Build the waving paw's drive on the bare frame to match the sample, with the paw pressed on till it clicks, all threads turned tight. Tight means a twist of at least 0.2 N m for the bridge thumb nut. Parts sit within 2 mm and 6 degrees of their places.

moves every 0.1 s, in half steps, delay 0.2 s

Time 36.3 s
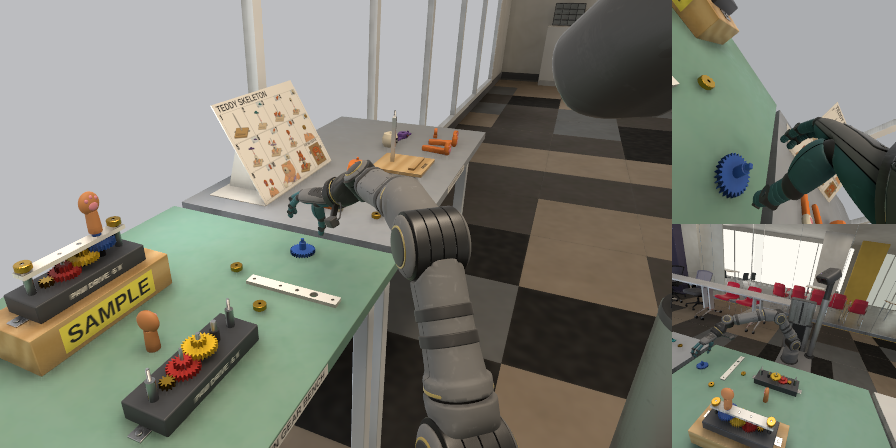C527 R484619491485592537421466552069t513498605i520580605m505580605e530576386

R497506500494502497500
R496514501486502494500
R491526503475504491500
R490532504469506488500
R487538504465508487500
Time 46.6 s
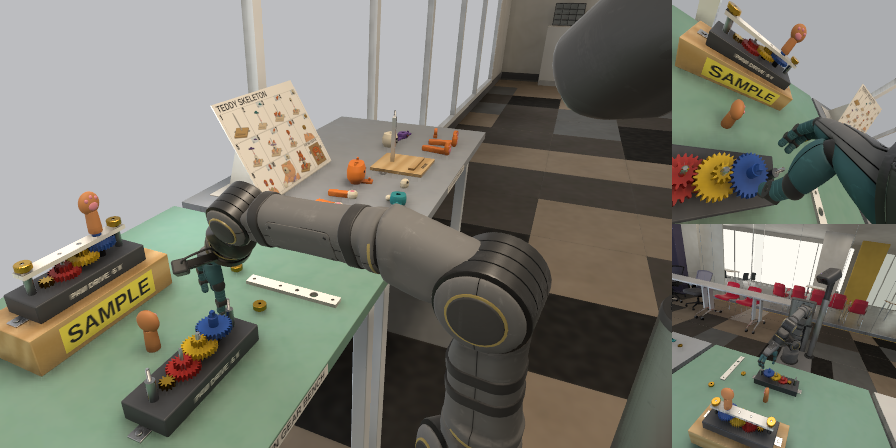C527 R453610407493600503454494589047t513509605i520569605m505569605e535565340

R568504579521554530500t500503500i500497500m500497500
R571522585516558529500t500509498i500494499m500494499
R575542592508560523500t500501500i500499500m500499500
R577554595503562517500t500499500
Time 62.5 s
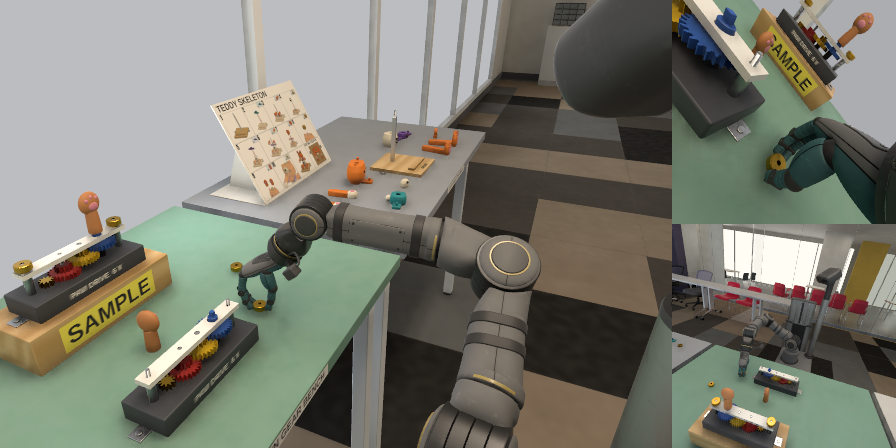C527 R464635436500600501404500529021t513522605i520555605m506555606e562597401

Rt502521493
R499488501m500490496
R499468499i499489497
R497440494501502501500t501520493
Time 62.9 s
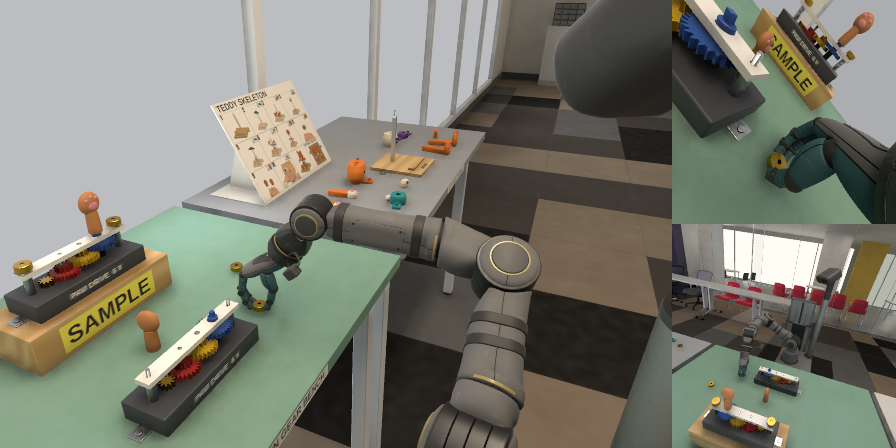C527 R464635436500600500404500529018t513524604i520555605m505555605e562597401

R495414486504502504500
R491398473510504510500e502468476
R485392459515506516500e509464469
R480406442514510517500e512462461
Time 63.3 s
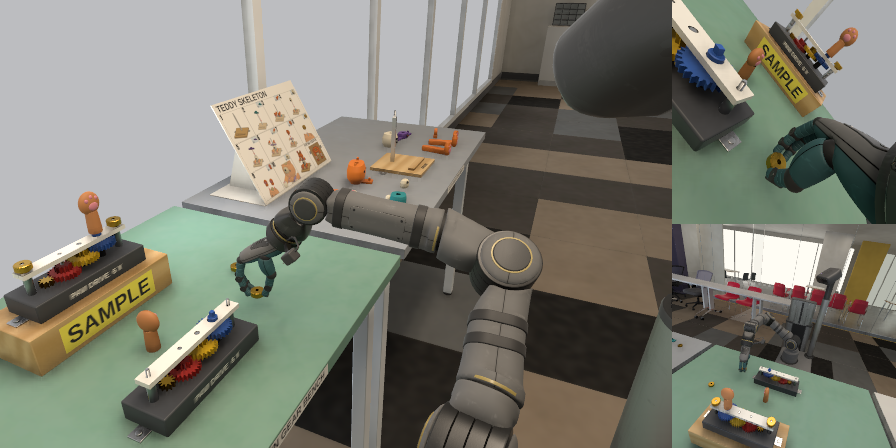C527 R463622434498600503405497530018t513524604i521554605m505555605e561592399

R473430426510514513500e506458458
R469460419499514504500e489456463
R466482422489514491500e467458474
R471500436482512484500
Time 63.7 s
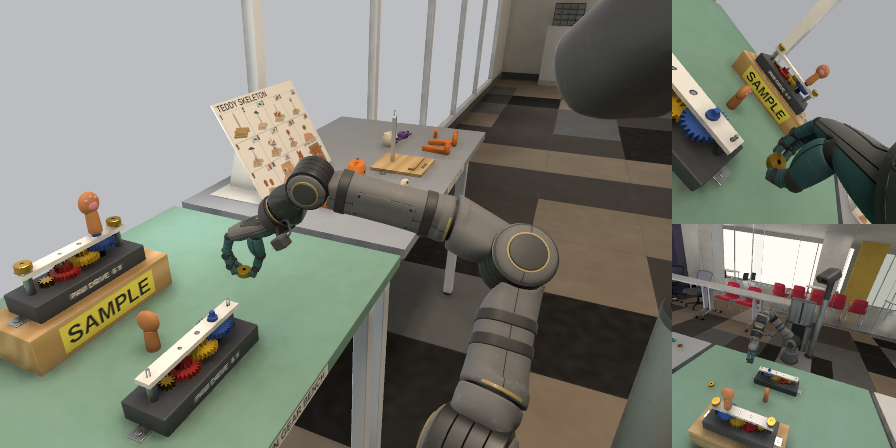C527 R459609423490599510408488536018t513524604i521554605m505555605e562586392

R480512456483508483500
R489518474489504488500
R495512489494502494500
hold
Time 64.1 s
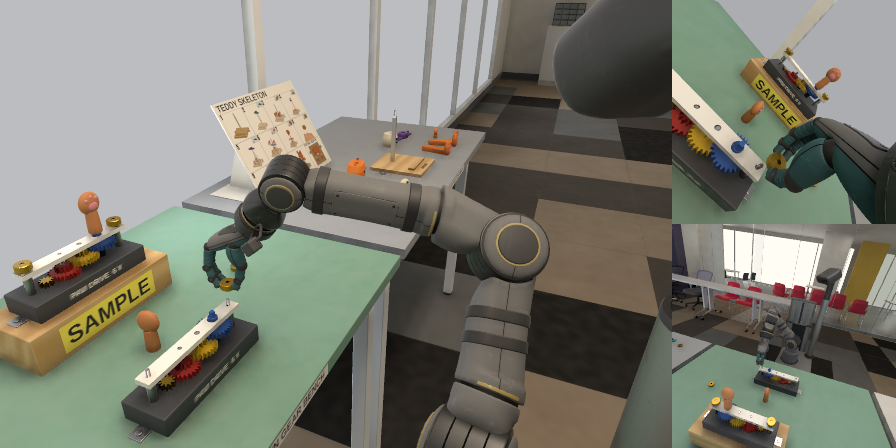C527 R455610413499600501409499542018t513524604i521554605m505555605e556581390

hold
R499500501
hold
R499502501
R499504501
R499508501
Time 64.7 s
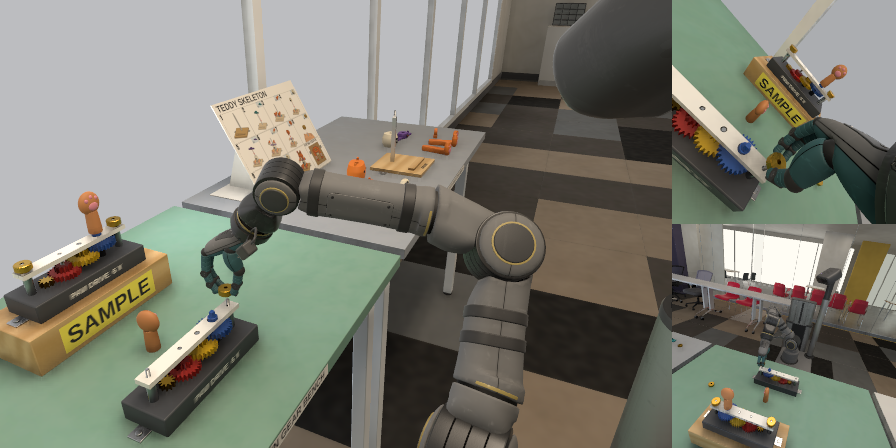C527 R455611413500600500409500542018t513524604i521554605m505555605e555581390

R499508501
R499510501
R499510501
R499512501
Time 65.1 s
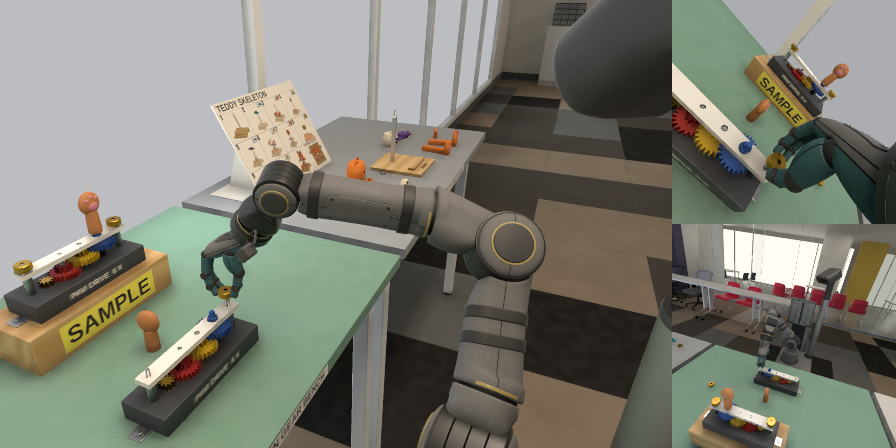C527 R455612413500600500409500542018t513524604i521554605m505555605e555581390

R499514501
R499516501
R499496501
hold
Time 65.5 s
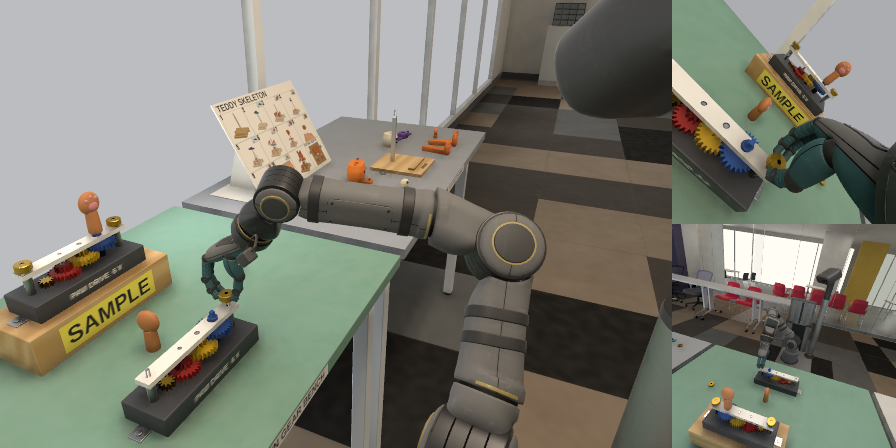C527 R455614413500600500409500542018t513524604i521554605m505555605e556581390

hold
hold
hold
hold
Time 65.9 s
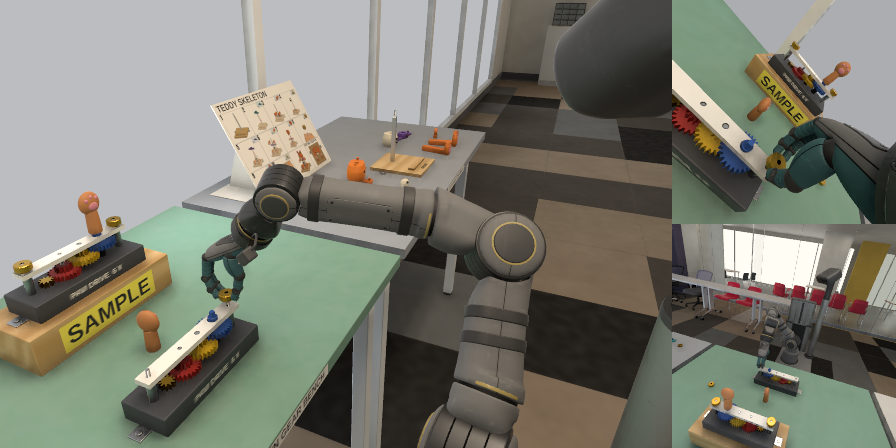C527 R455613413500600500409500542018t513524604i521554605m505554605e555581390

hold
R499502501
hold
R499504501
R499506501
hold
R499506501
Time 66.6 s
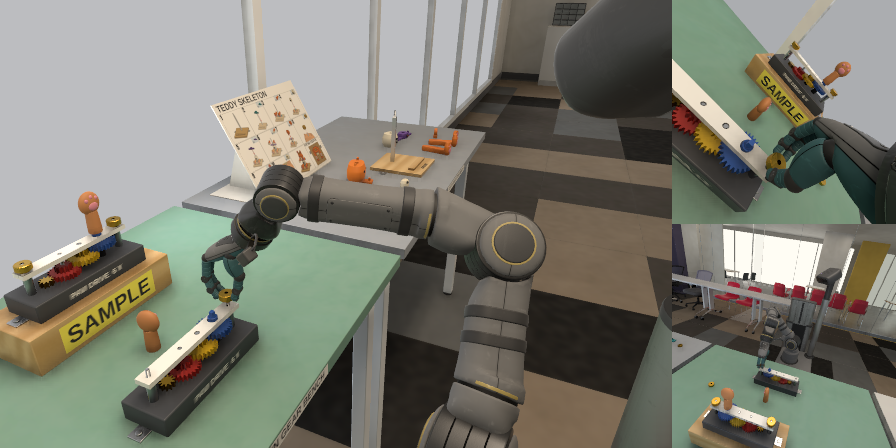C527 R455614413500600500409500542018t513524604i521554605m505554605e555581390

hold
hold
hold
hold
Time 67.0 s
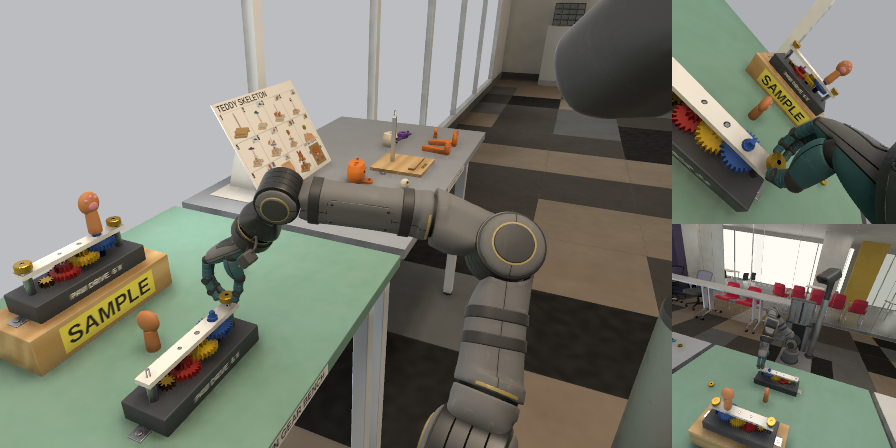C527 R455614413500600500409500542018t513524604i521554605m505554605e556581390

R499504501
R499506501
R499510501
R497510500
hold
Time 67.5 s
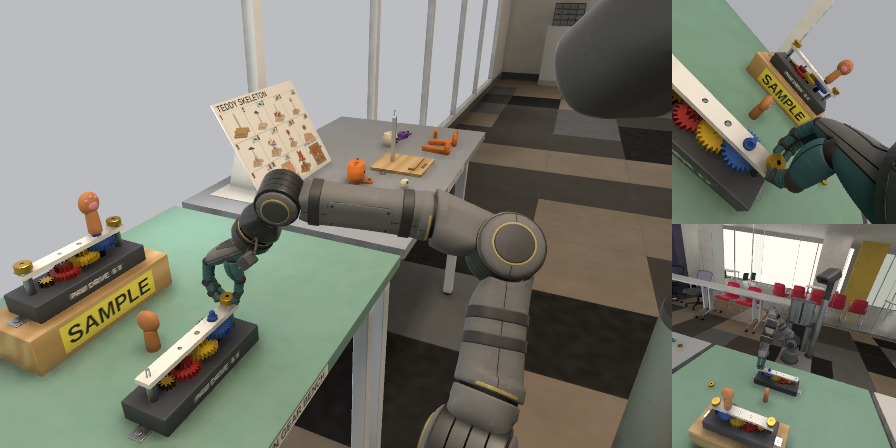C527 R455615413500600500409500542018t513523604i520554605m505554605e556581390

R499500501
hold
Rt502521493m500492498
hold
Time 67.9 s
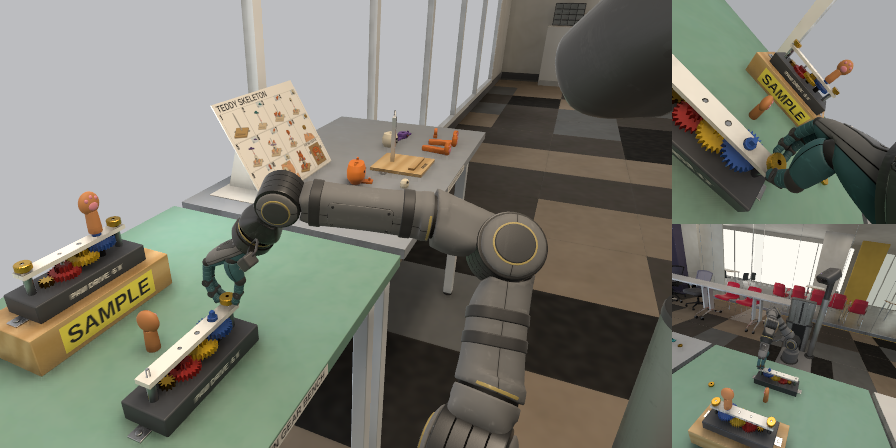C527 R455615413500600500409500543018t513523604i520554605m505554604e556581390

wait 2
Rt502519494i498491497
Rt501509498i499496499m500496499
Rt500499500i500501500m500501500
hold
Rt500499500i500502500m500502500
Rt500499500i500502500m500502500
Rt500497500i500504500m500504500
Rt500491500i500509500m500509500
Rt500489500i500510500m500510500
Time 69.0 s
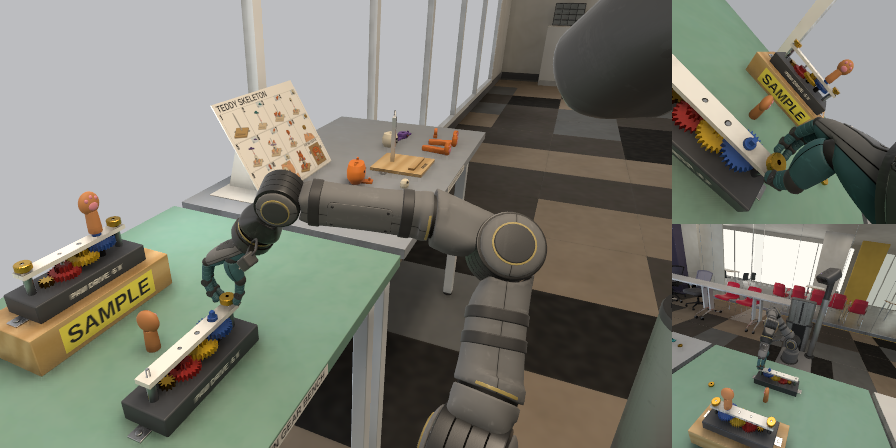C527 R455615413500600500409500542025t513520605i521557605m506557605e556581390

Rt500492500
Rt500497500
hold
hold
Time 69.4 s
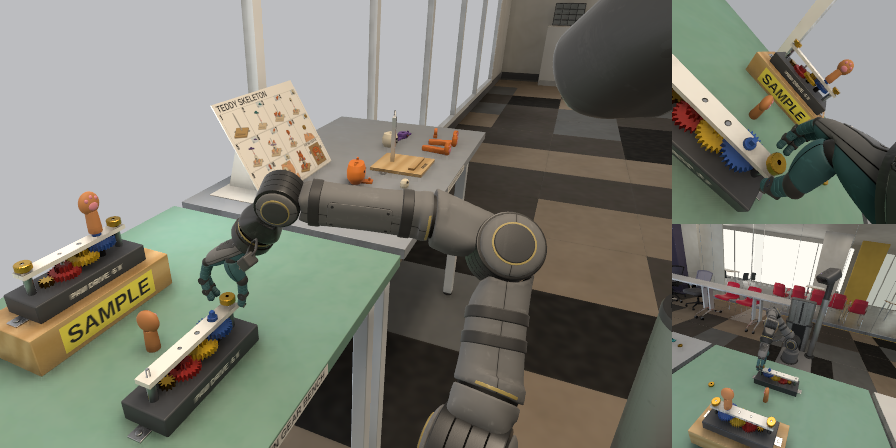C527 R455615413500600500409500542044t513511605i521567605m506567605e556581390

R507500496
R520500489
R526500495
R524500508
R521500519
R524500522500500500500i499499500
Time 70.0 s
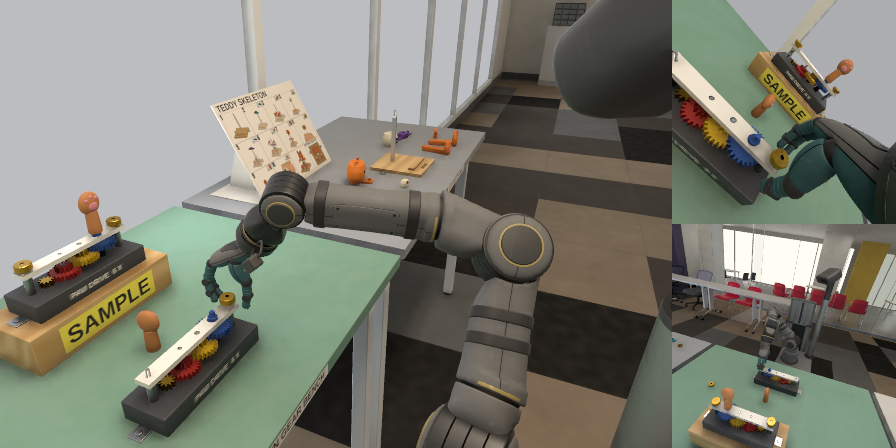C527 R458615412500600500409500542044t513511605i521568605m506568605e559582389

R528500515i498497500
R531500503i498495500
R530500491i498493500
R526500481i499491500
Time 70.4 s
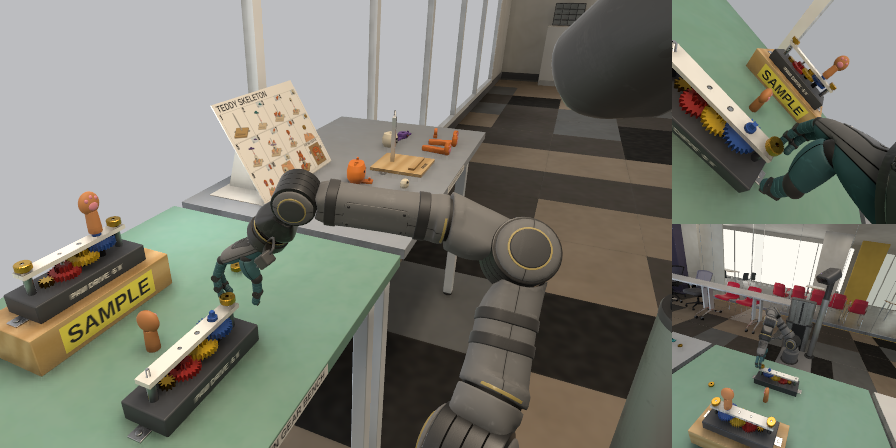C527 R462615415500600500409499542047t513511605i520573605m506568605e563583389

R516500471i500490500
R505500465i502491500
R495500463i502494500
R488500467i502499500
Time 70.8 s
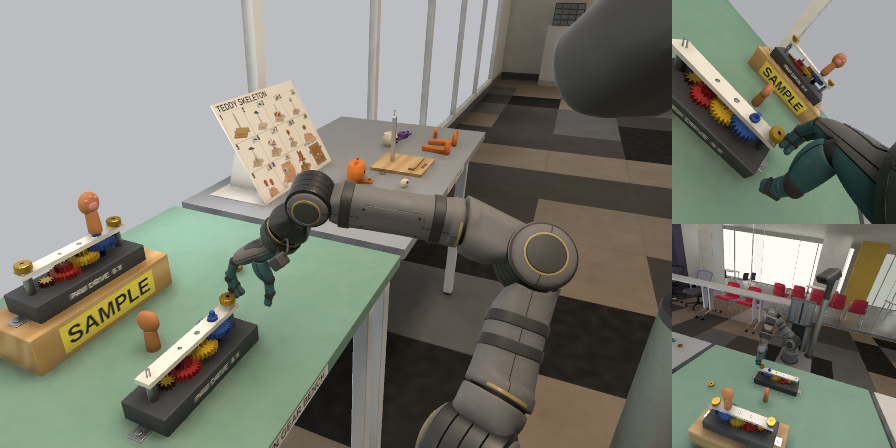C527 R466615412500600501410499543043t513511605i517565605m506567605e566584387

R482502470i502503500
R475504468i501505500m501502500
R469504474
R466506485i500503500m502509502
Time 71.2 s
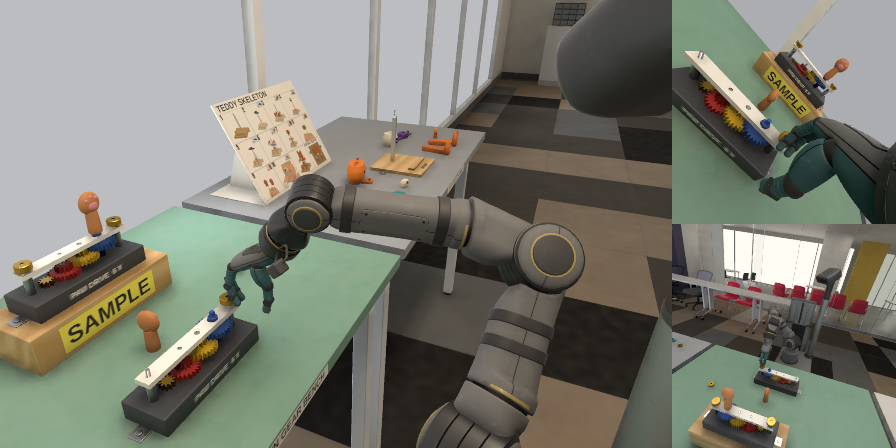C527 R465615408499600501410499543039t513511605i520563605m504563604e566583386

R466506499m502511502
R467506512m502512502
R474504522m501511502
R483502528m500507501
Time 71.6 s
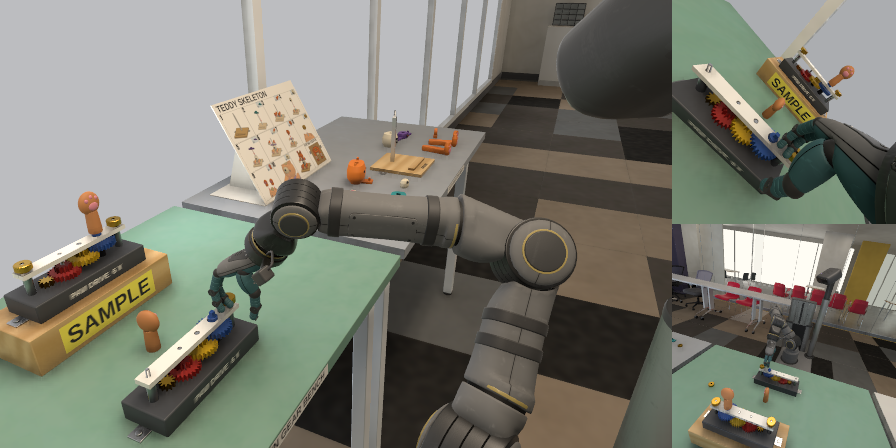C527 R460615404500600501409499542042t513511605i520567605m506565605e561580386

R494500531
R504500533m499497500
R511500531m499495499
R512500530m499494499
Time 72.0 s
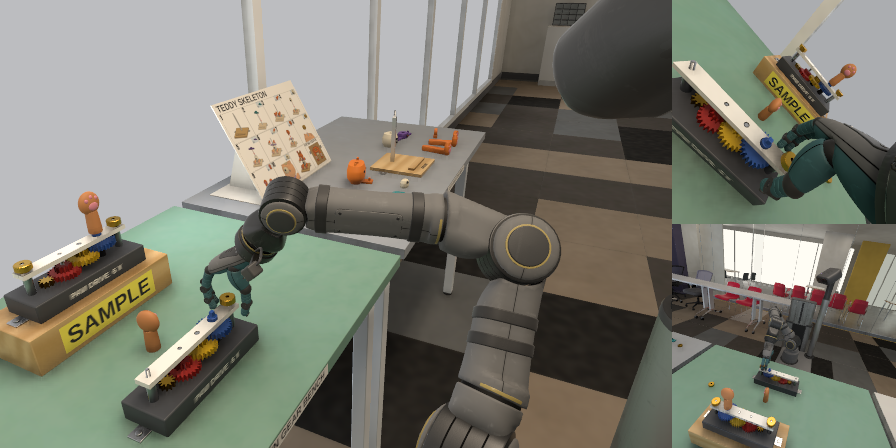C527 R457615409500600500409500542047t513511605i520567605m507574606e559580388

R518500527
R524500524
R528500515i499497500
R531500503i498495500
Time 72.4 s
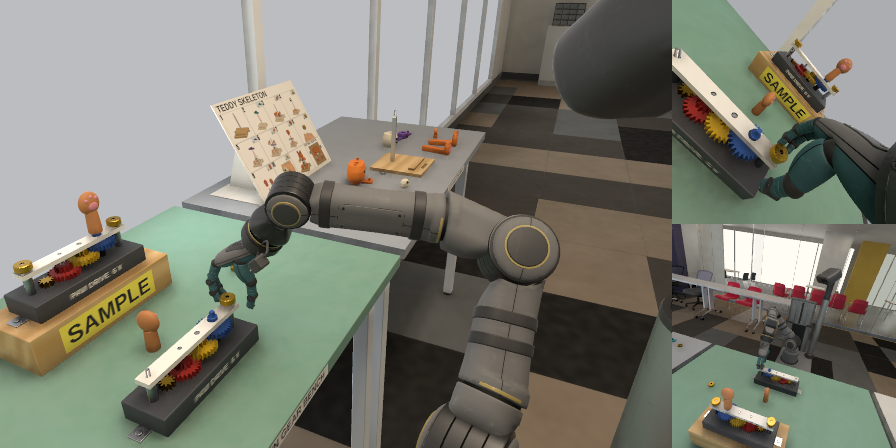C527 R459616413500600500409500542046t513511605i521571605m506568605e561582389

R528500489i498493500
R526500481i499491500
R516500471i501490500
R505500465i501490500
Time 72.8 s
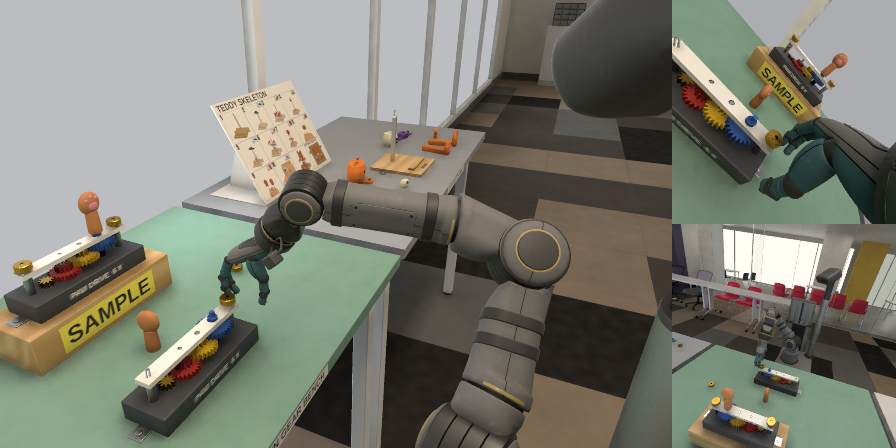C527 R464616414500600500410499543047t513511605i518573605m505568605e565583388

R495500463i502494500
R489500466i502500500
R484502469i502503500
R477502467i501504500
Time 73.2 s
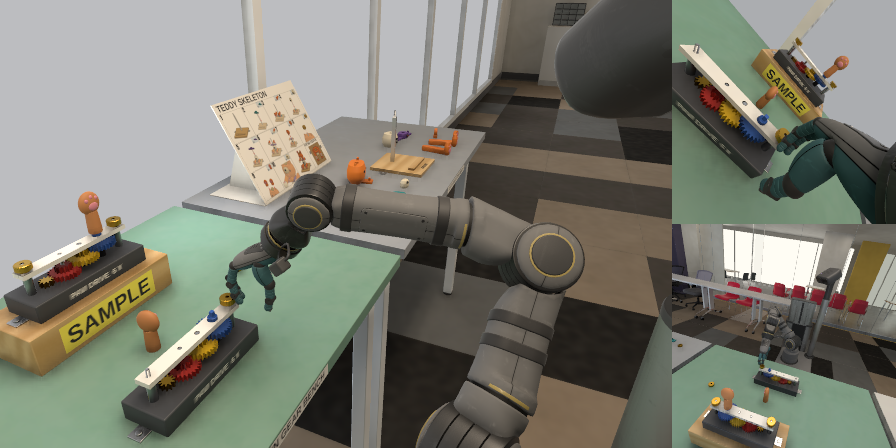C527 R466615410500600501410499543041t513511605i518562605m505567605e566583386

R469504474i500504500m502505501
R465504484i500503500m502509502
R465506498i500502500m502511502
R467506509m502513503
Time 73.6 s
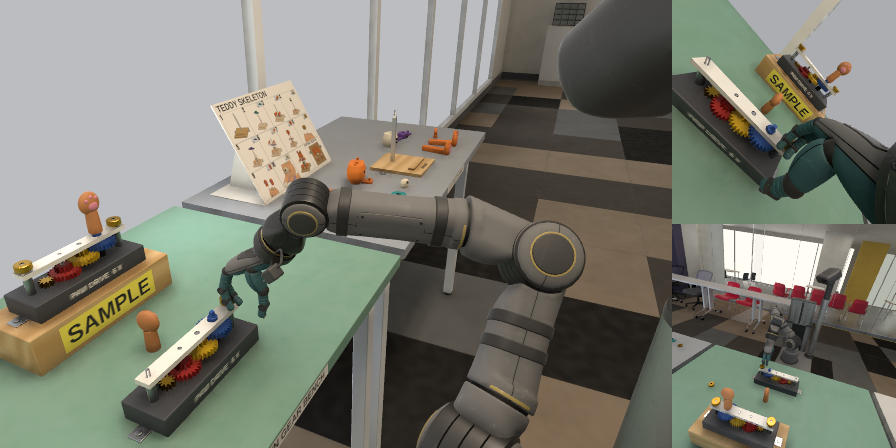C527 R463615405499600501410499543039t513511605i520566605m505560603e564580385

R474504522m501513502
R483502528
R492500532
R502500531m499497500
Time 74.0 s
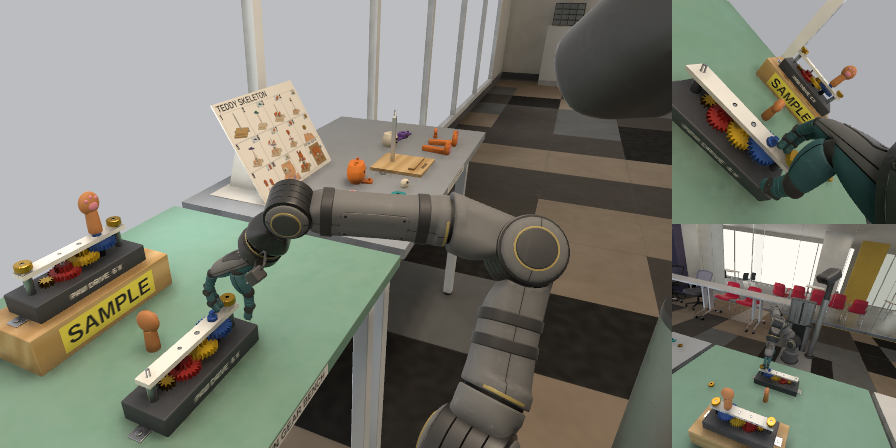C527 R458616406500600500409500542046t513511605i520567605m507572606e559579386

R511500531m499494499
R514500529
R518500527
R524500524m499497500
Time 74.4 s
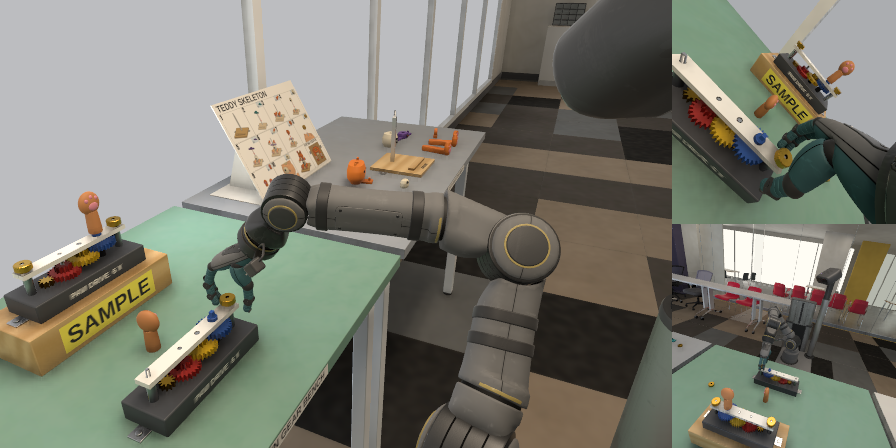C527 R458616411500600500409500542046t513511605i520568605m506571605e559581388

R528500515m499499500
R531500503i499495500
R530500491i499493500
R527502479i499491500
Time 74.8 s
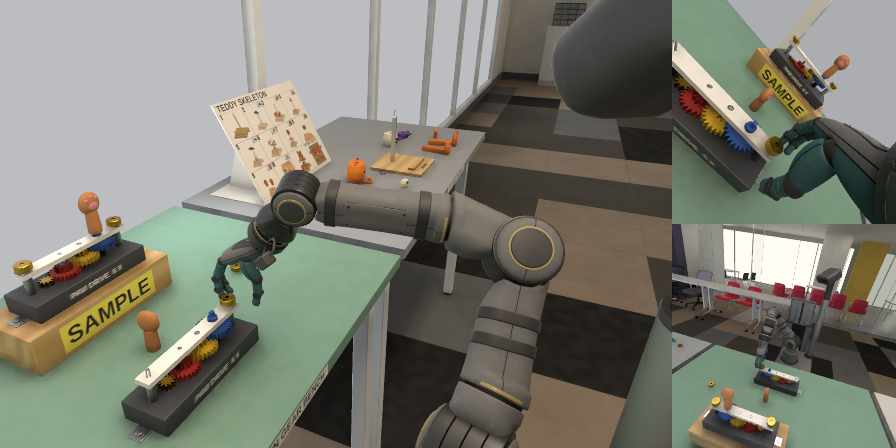C527 R462616415499600500409499542047t513511605i521573605m505567605e563582388

R516500471i500490500
R506502463i501490500
R494500462
R488502464i502499500
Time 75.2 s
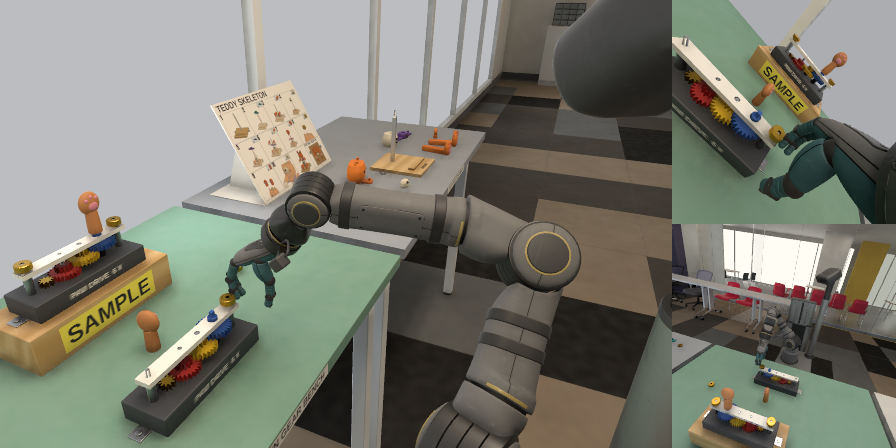C527 R466616412500600501410499543043t513511605i518565605m505568605e566583386

R484500469i501502500m501500500
R477502467i501504500m502501501
R469504474i500505500m502504501
R465506484m502508502
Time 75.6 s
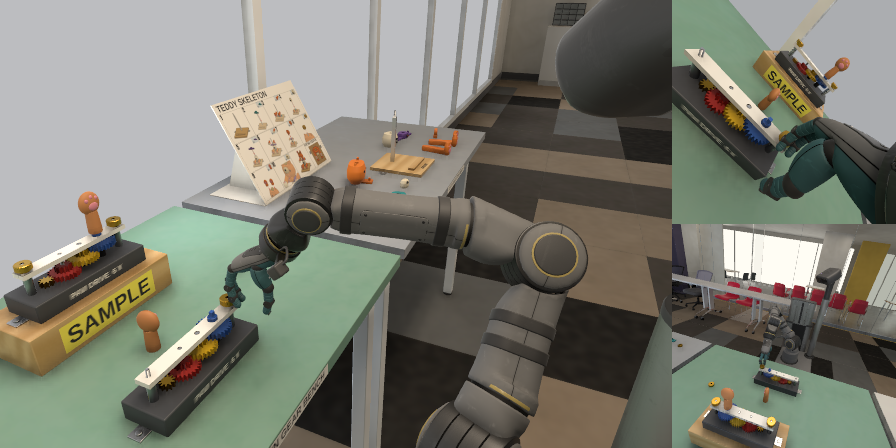C527 R465615407499600501410499543039t513511605i520563605m503563604e566581385

R465506498m503510502
R467506509m503512502
R474504522m502513502
R483502528
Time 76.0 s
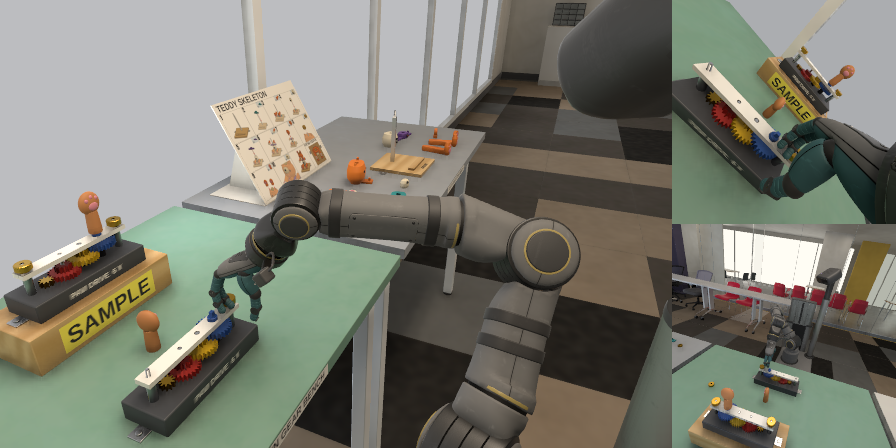C527 R460616404500600501409499542041t513511605i520567605m506563605e561579385

R494500531
R502500531m498497500
R507500524m498495499
Rm498495499
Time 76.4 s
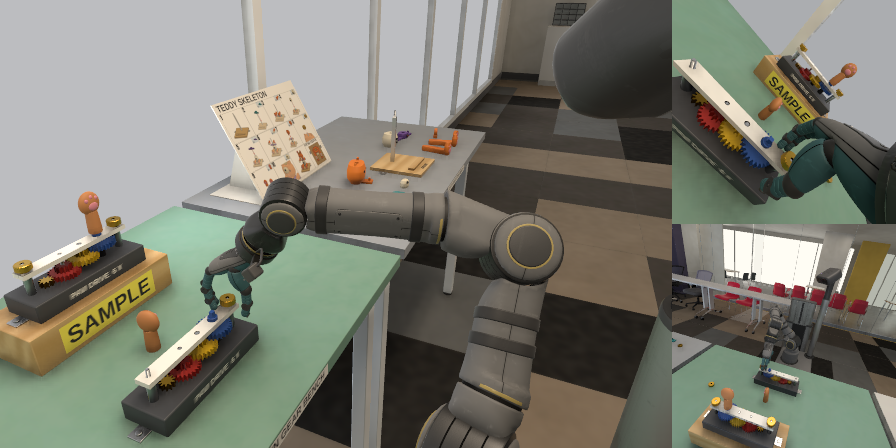C527 R457616409500600500409500542047t513511605i520567605m507574606e559579386

Rm499496499
hold
Rm500496500
Rm500495500
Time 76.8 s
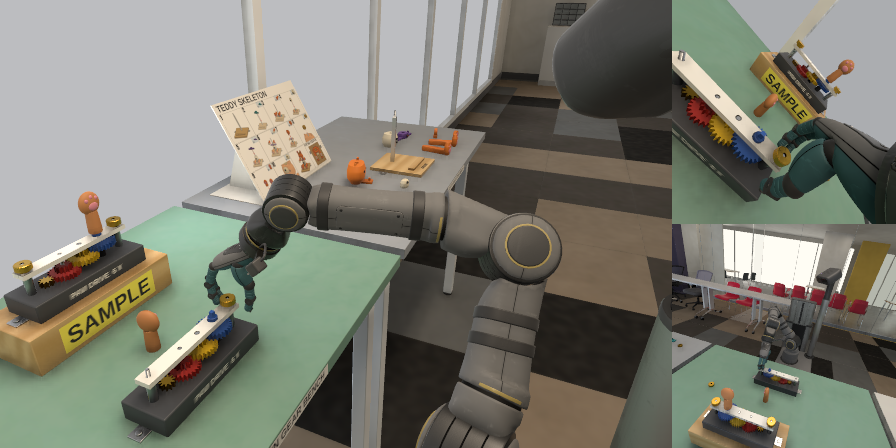C527 R458616411500600500409500542045t513511605i520568605m505570606e559580387

R501500501
R506498500m500495499
R508498503m500495499
R510498507m500494499
R511500512
R511500512m500493499e508510509
R514500512i499495501
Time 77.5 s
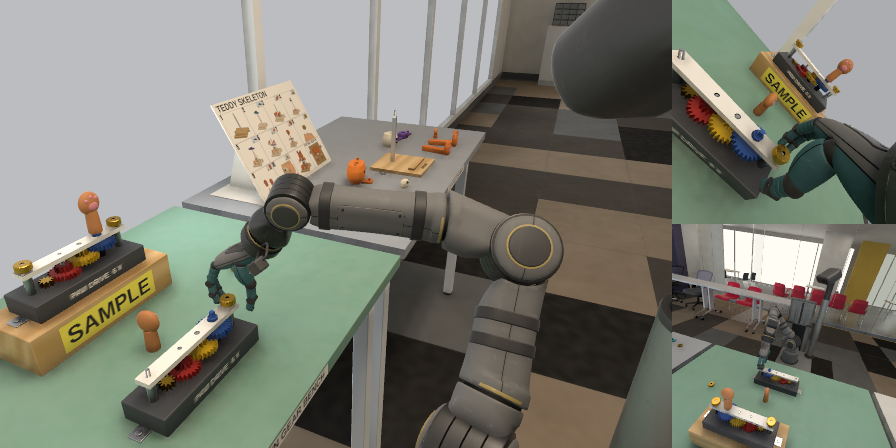C527 R459616412500600500409500542047t513511605i521571605m505569606e560580387

R514498509i499493500m500496499
R514500509i499491500
R514500506i498489500m500503501
R517500503i498487500m500504501
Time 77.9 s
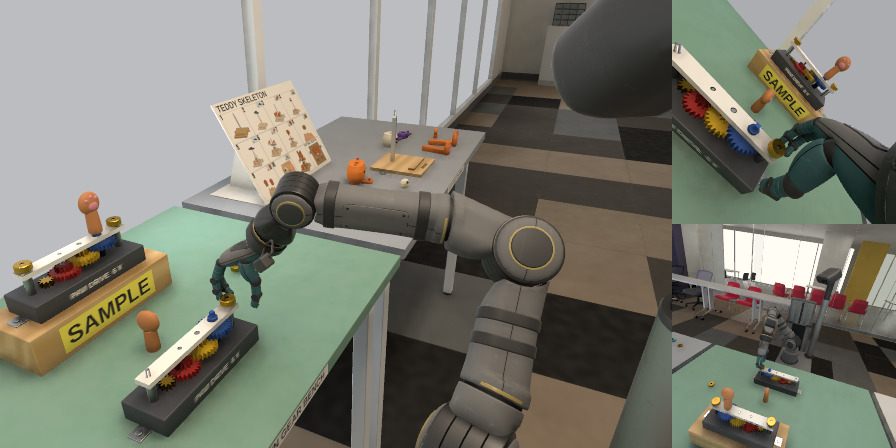C527 R461616414500600500409499542045t513511605i521574606m505563605e562582388

R517500500i499486499
R516500496i500486499m500502500
R514500492i501487499
R512498486i501490499
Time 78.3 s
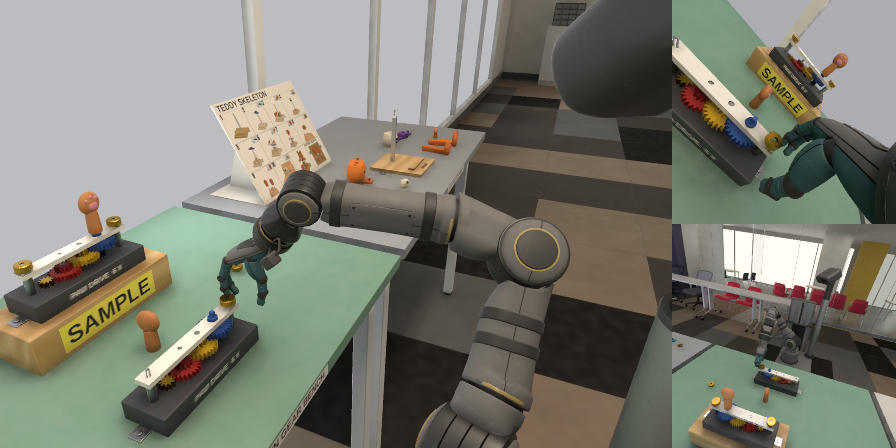C527 R463616415500600501410499543045t513511605i518570606m505567605e564582388

R509500486i501495499
R506500486i501499499
R503500486i501503500
R502500484i501505501
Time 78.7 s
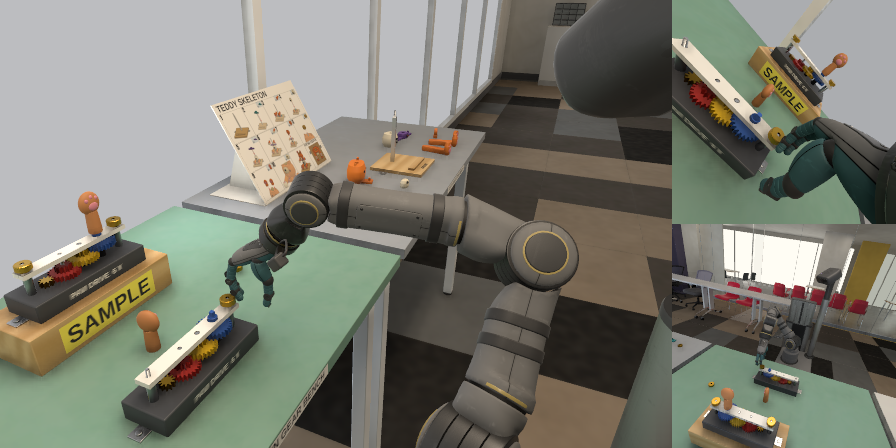C527 R465616413500600501410500543039t513511605i519558604m505568605e566583387

R500500486i501507501
R497500486i501508501
R495500486i501508501
R493500484i501508501
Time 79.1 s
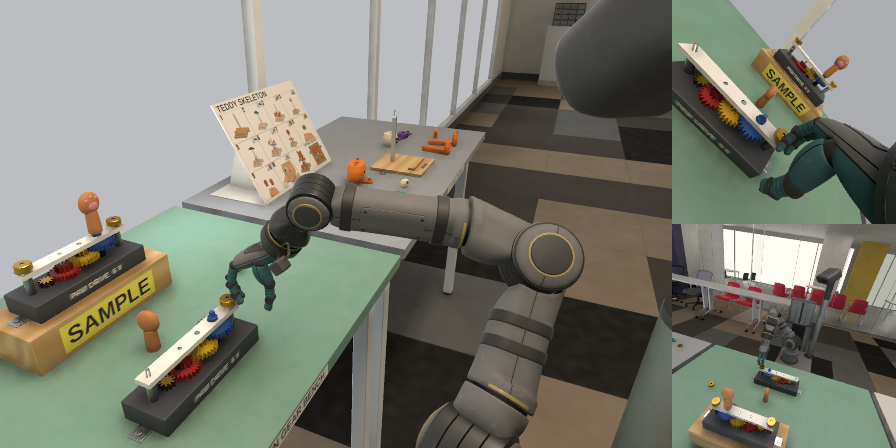C527 R466616411500600500409500543041t513511605i520561605m505568605e566583386

R492502486i501508500
R489502486i501508500
R488502487
R486502486i500506500m502504501
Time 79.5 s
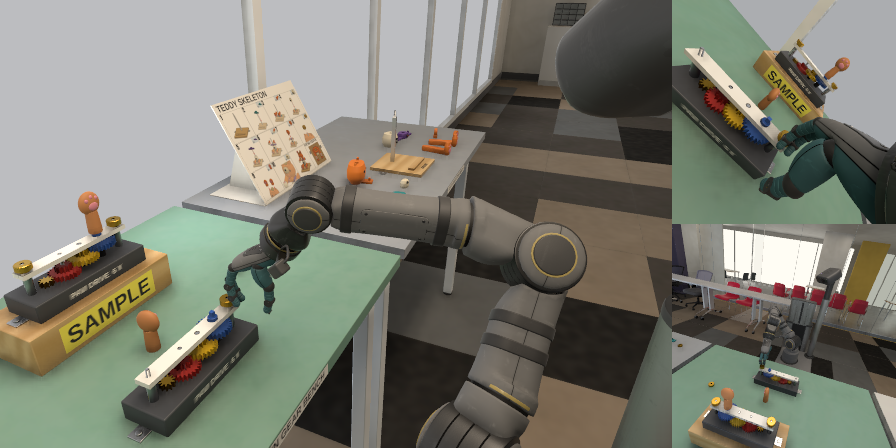C527 R466615409500600501410499543042t513511605i520566606m504566605e566582385

R485502487m502506501
R483504488m502508502
R482504490i499498500m503510502
R482504493i500496500m502512502
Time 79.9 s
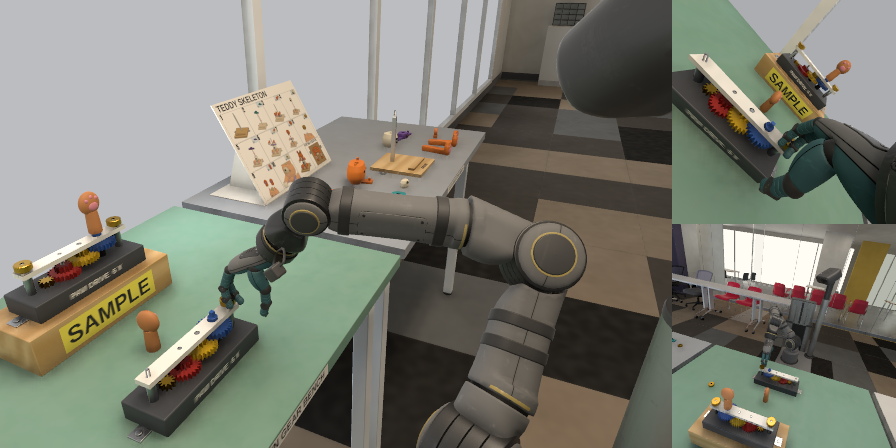C527 R464615406499600501410499543043t513511605i521572605m505561604e565581385

R482504495i500496500m502514502
R482504501i500497500m501515502
R483504505m501515502
R484504510m500513501
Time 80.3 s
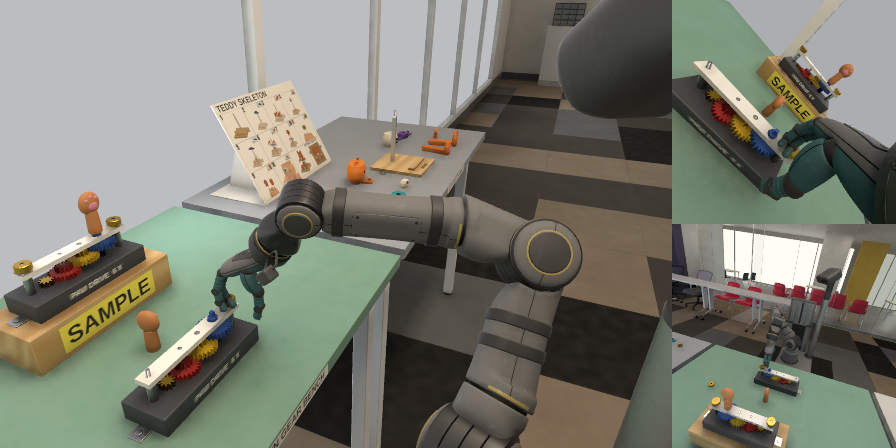C527 R462615404499600501409499542042t513511605i520569605m507563604e563580385

R487502512
R488500514m499504500
R490500515m498500500
R494500514m498496500
